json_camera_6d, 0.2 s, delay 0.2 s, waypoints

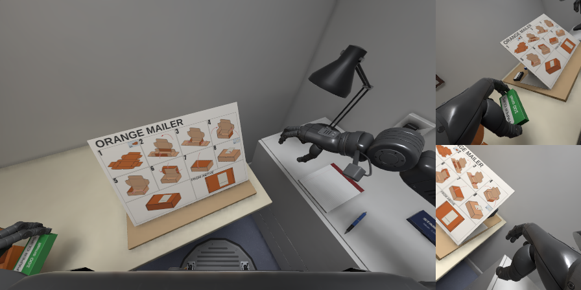R 240 14 499, -22 41 89, -60 -77 20, 64, tips 15 7 124, 23 86 125, 6 87 126, -10 41 66, -21 39 60. L -418 243 344, 18 34 92, -12 94 -32, 75, tips 15 -1 124, 24 -91 126, 7 -91 126, -10 -42 56, -22 -42 51. Base. Camera 1446, 0 -64 -77
{"right": {"position": [0.240, 0.014, 0.499], "rotation": [-0.768, 0.488, -0.414, -0.601, -0.773, 0.205], "gripper": 0.064, "thumb": [0.015, 0.007, 0.124], "index": [0.023, 0.086, 0.125], "middle": [0.006, 0.087, 0.126], "ring": [-0.010, 0.041, 0.066], "little": [-0.021, 0.039, 0.060]}, "left": {"position": [-0.418, 0.243, 0.344], "rotation": [0.976, 0.052, -0.212, -0.119, 0.939, -0.321], "gripper": 0.075, "thumb": [0.015, -0.001, 0.124], "index": [0.024, -0.091, 0.126], "middle": [0.007, -0.091, 0.126], "ring": [-0.010, -0.042, 0.056], "little": [-0.022, -0.042, 0.051]}, "base": [0.000, 0.000, 0.000]}

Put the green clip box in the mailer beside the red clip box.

{"right": {"position": [0.239, 0.013, 0.500], "rotation": [-0.764, 0.487, -0.422, -0.603, -0.771, 0.203], "gripper": 0.065, "thumb": [0.015, 0.007, 0.124], "index": [0.023, 0.086, 0.125], "middle": [0.006, 0.087, 0.126], "ring": [-0.010, 0.041, 0.064], "little": [-0.021, 0.039, 0.060]}, "left": {"position": [-0.468, 0.305, 0.279], "rotation": [0.980, -0.160, -0.120, 0.101, 0.913, -0.395], "gripper": 0.061, "thumb": [0.016, -0.016, 0.125], "index": [0.023, -0.085, 0.126], "middle": [0.007, -0.082, 0.125], "ring": [-0.011, -0.042, 0.056], "little": [-0.022, -0.042, 0.051]}, "base": [0.000, -0.001, 0.000]}
